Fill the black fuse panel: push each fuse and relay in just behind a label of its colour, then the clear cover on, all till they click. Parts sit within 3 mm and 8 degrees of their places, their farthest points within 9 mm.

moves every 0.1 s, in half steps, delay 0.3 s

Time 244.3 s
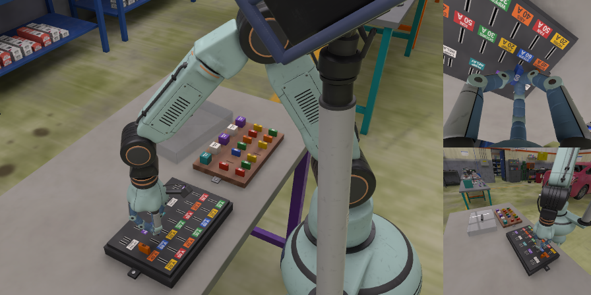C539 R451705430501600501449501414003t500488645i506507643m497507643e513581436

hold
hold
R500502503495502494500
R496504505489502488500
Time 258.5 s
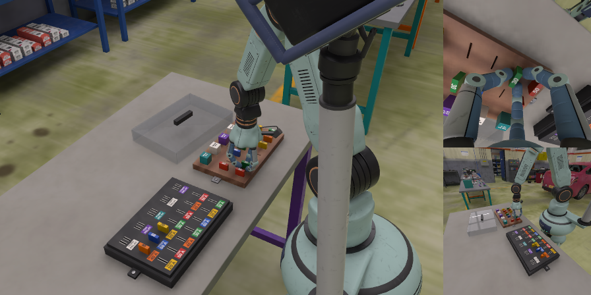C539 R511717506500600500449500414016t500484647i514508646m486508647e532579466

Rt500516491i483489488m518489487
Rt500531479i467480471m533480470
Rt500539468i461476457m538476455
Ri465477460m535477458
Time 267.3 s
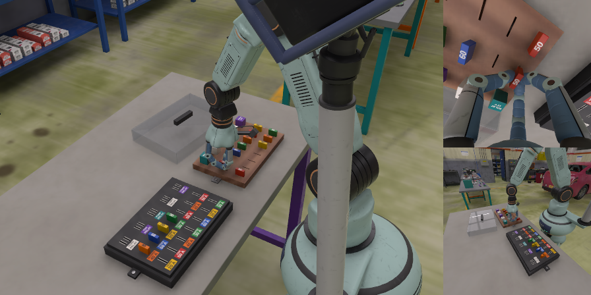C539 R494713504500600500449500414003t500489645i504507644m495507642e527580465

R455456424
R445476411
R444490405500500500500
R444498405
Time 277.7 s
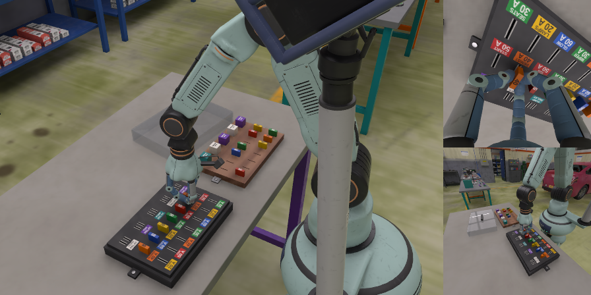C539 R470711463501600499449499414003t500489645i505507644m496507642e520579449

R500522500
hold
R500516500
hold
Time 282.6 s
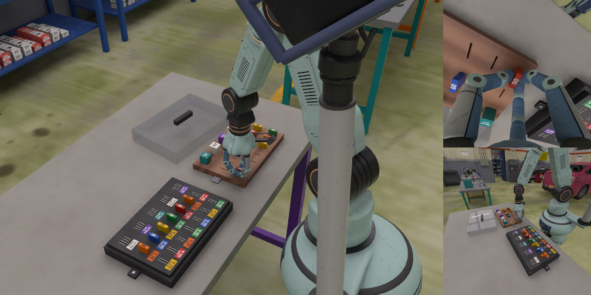C539 R507717497500600500449500414002t500487645i506505644m497505645e531578462

R482432486
R461436467
R439452450500500500500
R426474442
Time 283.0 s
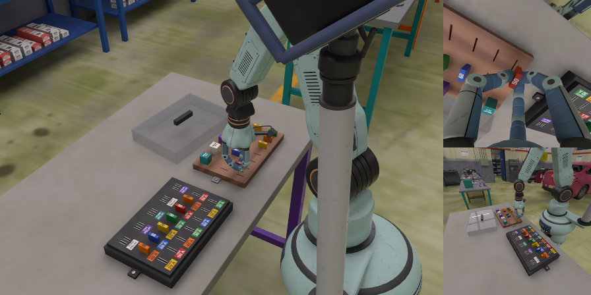C539 R505706496500600500449500414002t500487645i506505644m497505645e537574454

R420490437
R421504436
R424512439
R440524452
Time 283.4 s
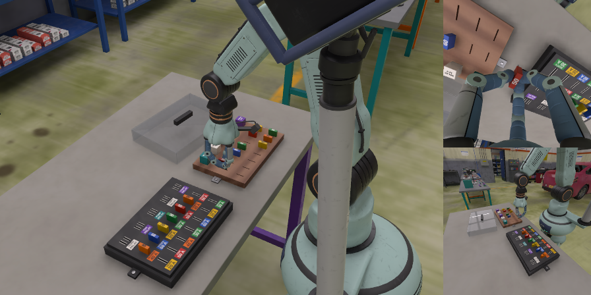C539 R490699483501600501449501414002t500487645i506505644m497505645e537572448

R457532465
R477530482
R493524493
R499512498
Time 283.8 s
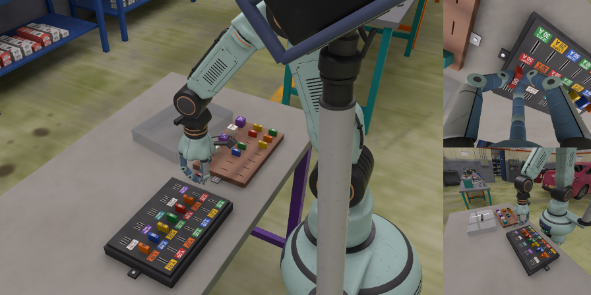C539 R476703472501600500449501414002t500487645i506505644m497505645e528575449

R500504500
hold
hold
R498508501499500498500
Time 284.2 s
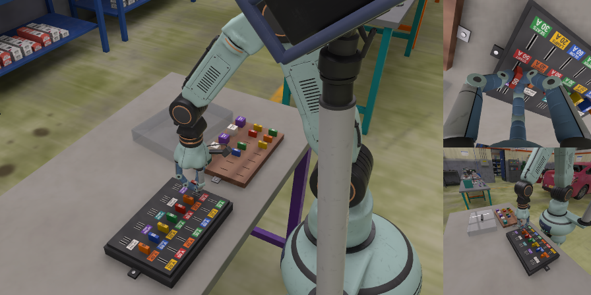C539 R475707471500600500449500414002t500487645i506505644m497505645e526577449

R497516500496500498500
R497518500
R500516500
R502518499
R500520500
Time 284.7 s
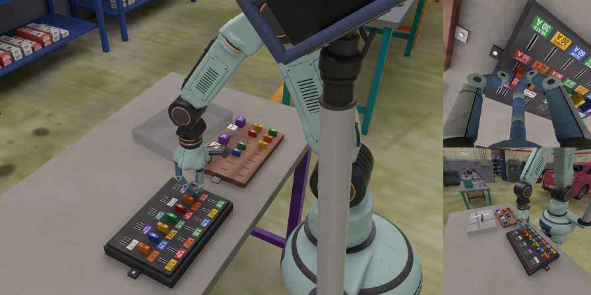C539 R475709471501600498449499414002t500487645i506505644m497505645e523578451

R500522500
R500524500
hold
R500516500
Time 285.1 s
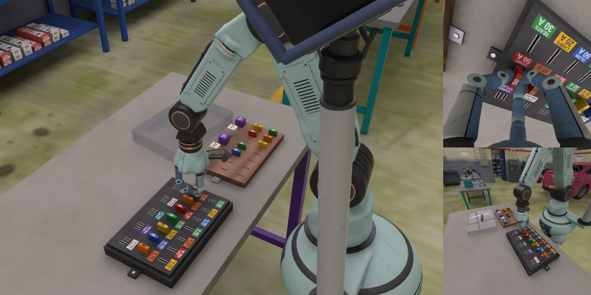C539 R475712471501600498449499414002t500488644i506506644m496505645e521579452

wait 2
R500508500t500519489i478485482m524484480
R499500498t500499500i499500500m501500500
R499498498t500498500i501501500m499501500
R500498500t500497500i503502500m497502500
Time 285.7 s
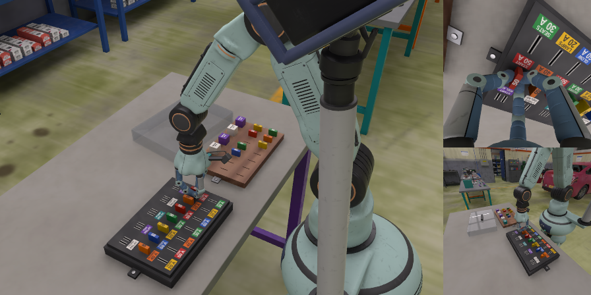C539 R475712472501600498449499414002t500487644i506506644m496506645e521579452

R500486500t500497499i503502499m497502499
R502470503m498501499
R515458517t500499500i502501500m498501500
R529454533t500502501i503501501m493503501
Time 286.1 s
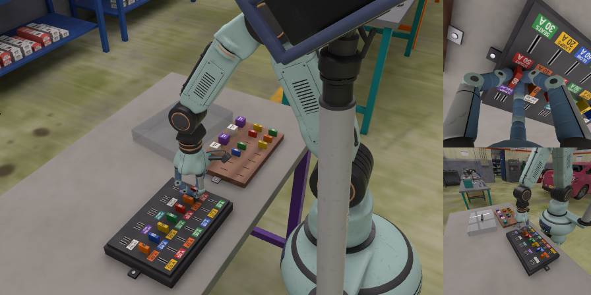C539 R475711471501600498449499414010t500483645i509508644m493508646e522579451

R550464555i503501501m493501500
R567480575t500500501i504501501m494501500
R571492584t500498501i504501502m496500501
R574498585502500499500t500497501i504500502
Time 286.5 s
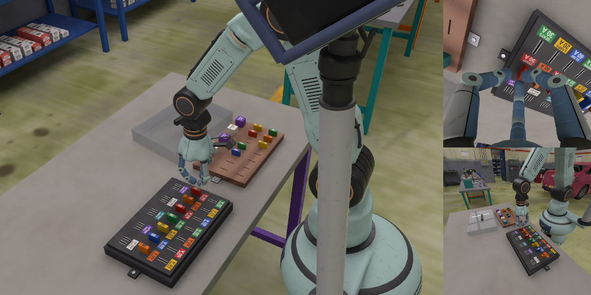C539 R481702478501600498449499414016t500483645i512509645m488510646e531575450

R574502585i503500501m498500501
R574502585
R574502585503500500500
R574502585
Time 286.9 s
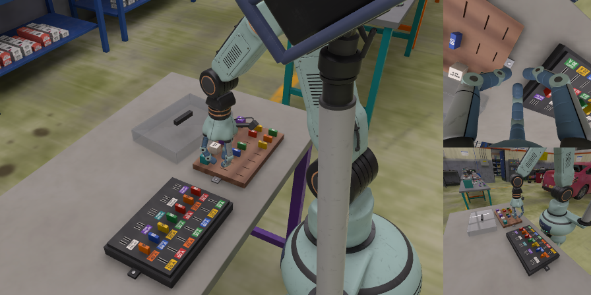C539 R497701497500600498449499414022t500481646i516510646m484510647e536574454

R575502586
R571508584
R566522578
R558538567
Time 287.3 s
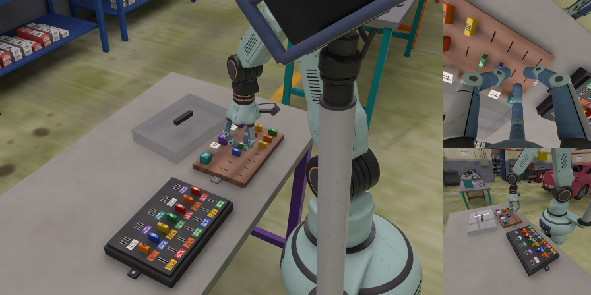C539 R513701516500600499449499414023t500481646i517510646m483510647e538576462

R536554543
R516562518503500500500
R504548505
R500530500
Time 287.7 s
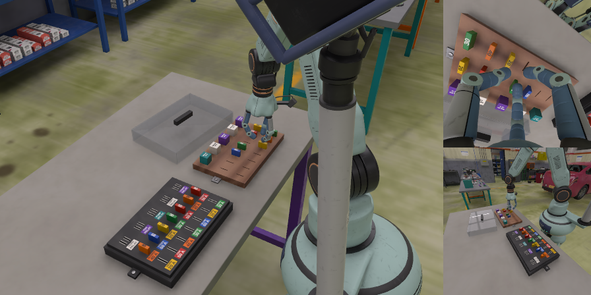C539 R525709530500600499449499414023t500481646i517510646m483510647e539581474

R500516500
hold
R500500500
hold
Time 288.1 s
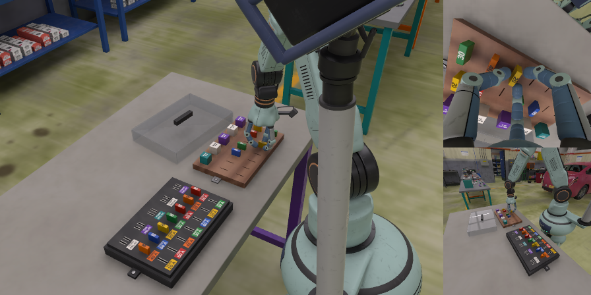C539 R526717530500600500450500414023t500481646i517510646m483510647e538584480

Rt500504500i496498500m504497500
hold
Rt500504500i496498500m505497499
Rt500504500i496498500m505497499
Rt500499500i496497500m505497500
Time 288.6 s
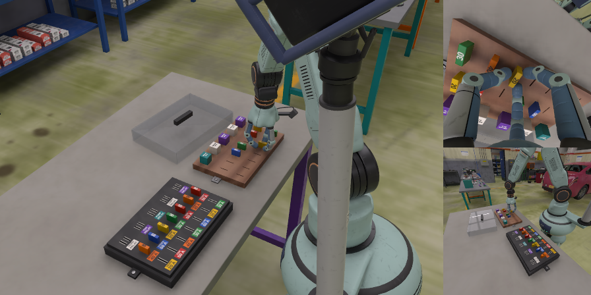C539 R526716530500600500449500414017t500484646i515509646m486509647e538584480

Ri496497500m499500500
Ri495497500
Ri497498500
Rt500516492i482489487m520488488
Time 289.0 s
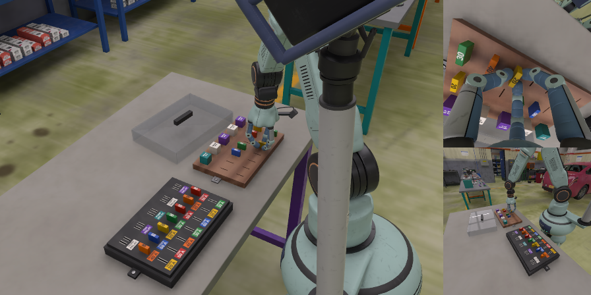C539 R526716530500600500449500414012t500483647i511507647m489507647e538584479

Rt500530481i467480468m536479469
Rt500538470i462476452m540476454
Rt500536472
hold
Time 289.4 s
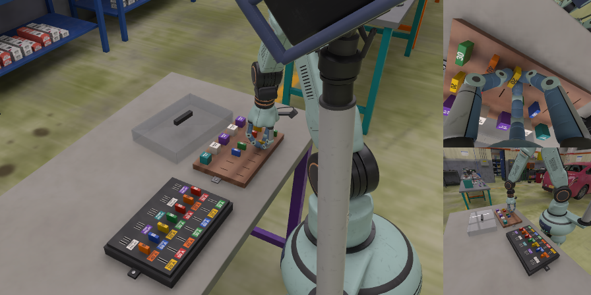C539 R526717530500600500449500414003t500486645i505505645m494505644e538584480

Ri464476454m537476456
hold
R500498500
R500488500
R499472498
R494446492
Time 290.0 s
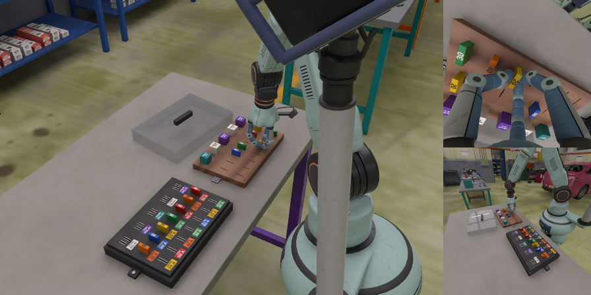C539 R526716530500600500449500414002t500487644i505505644m495505643e538584479

R488428479
R474434454
R460452431499500498500
R450474418
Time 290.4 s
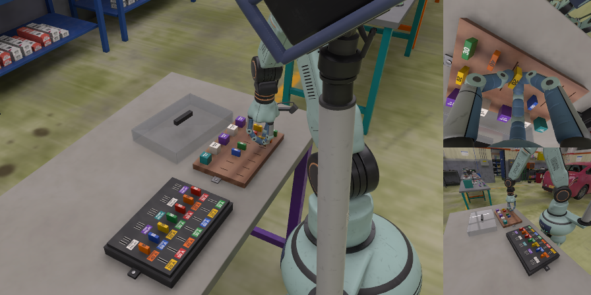C539 R525708529500600500449500414002t500487644i505505644m495505643e540579471

R448490412
R447496410
R447500410
R446502408
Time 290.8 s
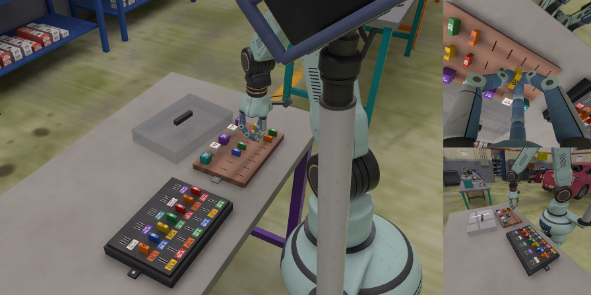C539 R516699514500600501449501414002t500487644i505505644m495505643e541573456

R447500410
R445500411
R447502410
R445500411
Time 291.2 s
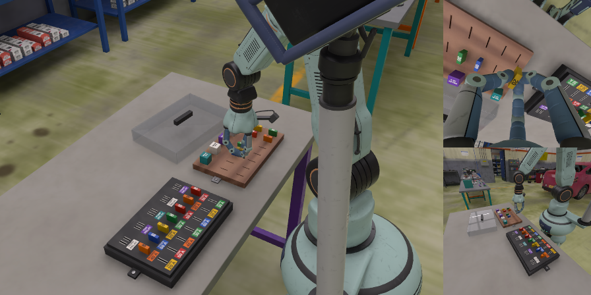C539 R504699493501600501449501414002t500487644i505505644m495505643e542571447

R446500408
R446502408498500501500
R444502409
R443500408
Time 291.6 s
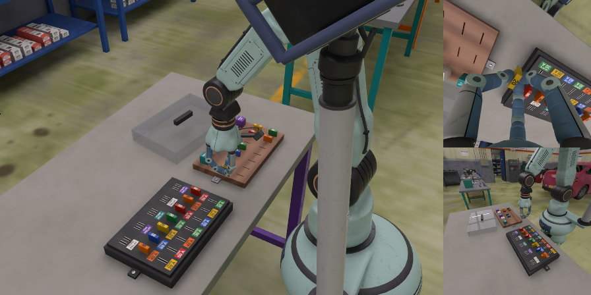C539 R492698474500600501449501414002t500487644i505505644m495505643e542571443

R444500409
R443502408498500501500
R443502408
R443502408
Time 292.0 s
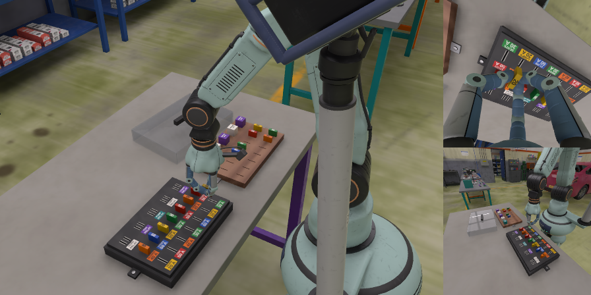C539 R481698454500600501449501414002t500487644i505505644m495505643e537572441

R443502408
R445506411
R449514416
R458524432
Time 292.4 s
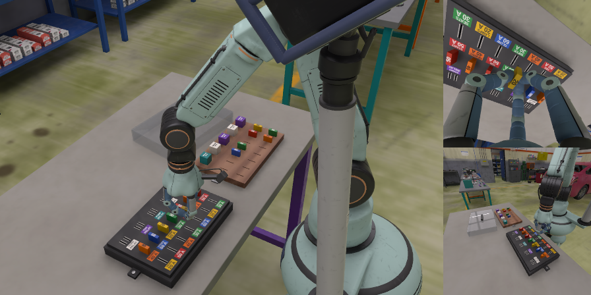C539 R469699434500600501449501414002t500487644i505505644m495505643e528574437

R468532449
R483530473
R496524491500500500500
R499512498
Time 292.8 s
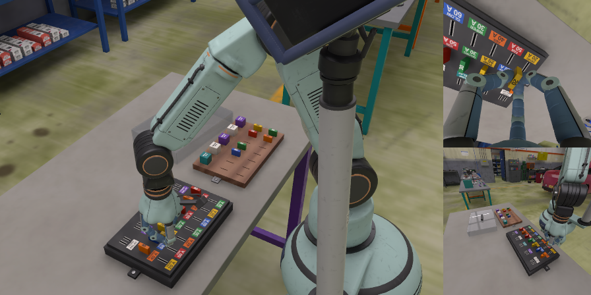C539 R459702417500600500449500414002t500487644i505505644m495505643e517579432

hold
hold
hold
R500510500
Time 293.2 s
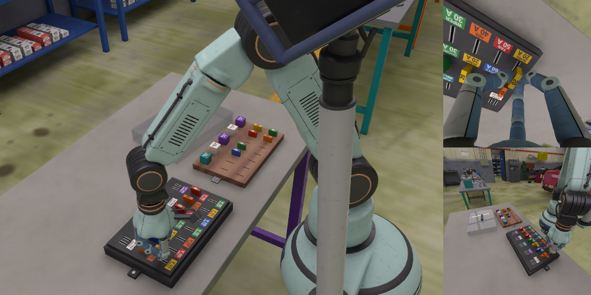C539 R457706415500600500449500414002t500487644i505505644m495505643e515580431

R499520498
R499520498
R499518498
R502518499
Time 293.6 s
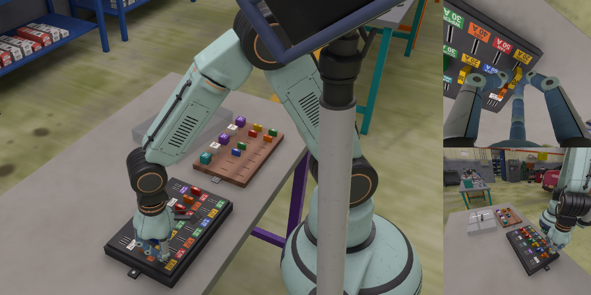C539 R457708415500600500449500414002t500487644i505505644m495505643e513581430

R500520500t500534474
R500522500
R500526500
hold
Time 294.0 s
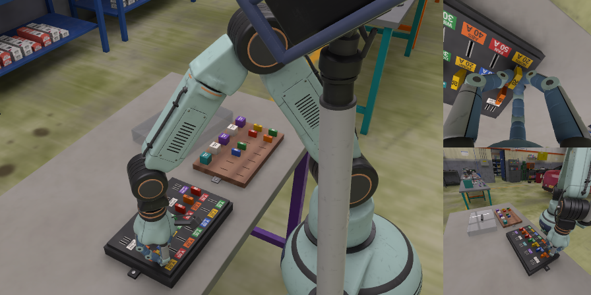C539 R457711414500600500449500414002t500487644i505505644m495505643e511582430

R500518500i464476455
Rt500534474
hold
Rt500527482i469480469m530480470
R500508500t500510495i488492492m512492492
R500500500t500499500i501500500m499500500
